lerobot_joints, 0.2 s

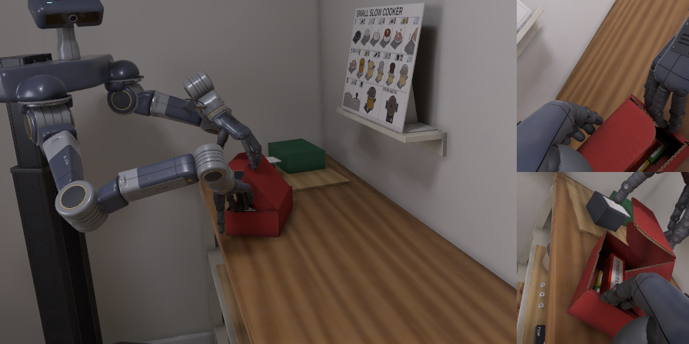R joints 42 61 -61 68 96 -88 -67, 525 -160 936, -4 17 -98, 6 98 17, 96, tips 15 -12 123, 21 98 127, 4 103 127, -12 105 123, -28 104 102. L joints 9 75 -62 93 42 -100 55, 511 -20 1041, -4 1 -100, -98 18 4, 91, tips 15 4 124, 22 -105 124, 4 -100 125, -13 -98 121, -27 -96 107. Torso joints 579. Base. Camera 933 -1383 1421, -25 93 -28, 97 24 -6
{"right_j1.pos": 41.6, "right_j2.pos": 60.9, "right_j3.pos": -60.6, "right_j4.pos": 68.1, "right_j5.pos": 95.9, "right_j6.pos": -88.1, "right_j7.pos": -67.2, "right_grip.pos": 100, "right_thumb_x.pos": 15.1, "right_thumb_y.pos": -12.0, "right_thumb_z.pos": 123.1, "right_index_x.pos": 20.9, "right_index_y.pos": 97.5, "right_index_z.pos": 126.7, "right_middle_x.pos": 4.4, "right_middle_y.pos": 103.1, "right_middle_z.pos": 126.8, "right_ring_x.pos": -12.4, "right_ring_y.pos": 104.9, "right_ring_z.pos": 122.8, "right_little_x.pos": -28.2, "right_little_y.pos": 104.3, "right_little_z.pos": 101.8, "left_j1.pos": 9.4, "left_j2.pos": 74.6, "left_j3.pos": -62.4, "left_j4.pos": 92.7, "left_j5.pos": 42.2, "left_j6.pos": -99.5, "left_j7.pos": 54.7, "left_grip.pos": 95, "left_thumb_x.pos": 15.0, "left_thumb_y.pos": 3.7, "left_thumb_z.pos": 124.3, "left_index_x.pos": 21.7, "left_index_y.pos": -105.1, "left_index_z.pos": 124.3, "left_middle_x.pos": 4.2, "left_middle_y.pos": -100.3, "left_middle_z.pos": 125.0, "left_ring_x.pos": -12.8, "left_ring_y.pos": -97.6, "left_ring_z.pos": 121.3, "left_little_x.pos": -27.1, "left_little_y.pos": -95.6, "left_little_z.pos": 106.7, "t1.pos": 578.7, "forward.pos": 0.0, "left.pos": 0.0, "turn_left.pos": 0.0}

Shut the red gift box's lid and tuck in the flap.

{"right_j1.pos": 43.6, "right_j2.pos": 62.4, "right_j3.pos": -59.5, "right_j4.pos": 71.3, "right_j5.pos": 94.9, "right_j6.pos": -88.8, "right_j7.pos": -61.8, "right_grip.pos": 96, "right_thumb_x.pos": 15.1, "right_thumb_y.pos": -11.3, "right_thumb_z.pos": 123.4, "right_index_x.pos": 20.9, "right_index_y.pos": 102.7, "right_index_z.pos": 125.0, "right_middle_x.pos": 3.3, "right_middle_y.pos": 93.0, "right_middle_z.pos": 127.2, "right_ring_x.pos": -12.4, "right_ring_y.pos": 105.8, "right_ring_z.pos": 122.3, "right_little_x.pos": -28.1, "right_little_y.pos": 103.9, "right_little_z.pos": 102.2, "left_j1.pos": 8.5, "left_j2.pos": 74.8, "left_j3.pos": -61.8, "left_j4.pos": 91.4, "left_j5.pos": 43.6, "left_j6.pos": -100.8, "left_j7.pos": 54.5, "left_grip.pos": 93, "left_thumb_x.pos": 15.0, "left_thumb_y.pos": 0.8, "left_thumb_z.pos": 126.2, "left_index_x.pos": 20.7, "left_index_y.pos": -102.8, "left_index_z.pos": 125.7, "left_middle_x.pos": 4.1, "left_middle_y.pos": -102.1, "left_middle_z.pos": 126.0, "left_ring_x.pos": -12.8, "left_ring_y.pos": -99.5, "left_ring_z.pos": 121.3, "left_little_x.pos": -28.1, "left_little_y.pos": -99.6, "left_little_z.pos": 104.8, "t1.pos": 578.7, "forward.pos": 0.0, "left.pos": -0.1, "turn_left.pos": 0.0}
